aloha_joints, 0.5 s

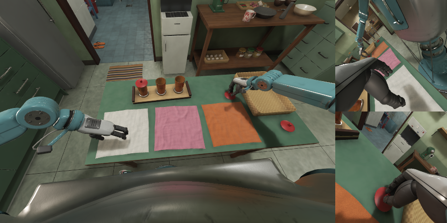R joints 67 67 -87 82 63 -29 28, 543 -442 816, 0 0 -100, 100 4 0, 8, tips 15 34 125, 21 56 126, 4 58 126. L joints 43 74 -56 135 90 -56 -40, 298 200 903, 1 0 -100, 0 100 0, 75, tips 15 -1 124, 21 -91 125, 4 -91 125. Torso joints 307. Base. Camera 135 -7 1346, 51 -5 -86, -10 -100 0
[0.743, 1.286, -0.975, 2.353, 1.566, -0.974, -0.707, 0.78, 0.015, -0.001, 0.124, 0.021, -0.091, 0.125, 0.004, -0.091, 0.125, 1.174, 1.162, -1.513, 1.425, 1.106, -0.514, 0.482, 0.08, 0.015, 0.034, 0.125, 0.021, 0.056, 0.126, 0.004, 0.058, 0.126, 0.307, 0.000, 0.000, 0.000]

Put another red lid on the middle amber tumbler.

[0.743, 1.286, -0.975, 2.353, 1.566, -0.974, -0.707, 0.78, 0.015, -0.001, 0.124, 0.021, -0.091, 0.125, 0.004, -0.092, 0.125, 1.174, 1.161, -1.513, 1.425, 1.106, -0.514, 0.481, 0.00, 0.015, 0.041, 0.122, 0.021, 0.051, 0.124, 0.004, 0.055, 0.124, 0.307, 0.000, 0.000, 0.000]
